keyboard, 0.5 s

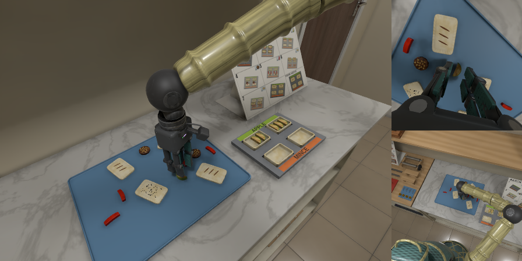R -69 435 370, 0 100 0, -53 0 -85, 29. Base. Camera 499, -4 65 76, 100 6 0

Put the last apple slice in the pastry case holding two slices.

> a8 f5 s5
